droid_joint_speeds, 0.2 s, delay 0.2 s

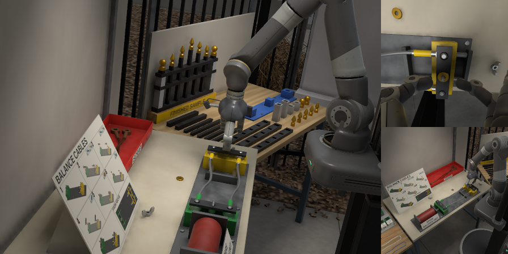R joints 38 15 18 133 -19 40 73, 411 -136 939, -2 0 -100, -11 -99 0, 43, tips 0 -34 158, 30 124 157, 0 32 160, -30 124 157. Torso joints 777. Camera 548 1756 1751, 0 -93 -38, -99 -5 13

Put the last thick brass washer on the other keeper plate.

[-0.50, 0.29, -0.02, -0.33, -0.23, 0.04, 0.62, 0.72, 0.000, 0.000, 0.000, 0.000, 0.000, 0.000, 0.000, 0.000, 0.000, 0.000, 0.000, 0.000, 0.000]
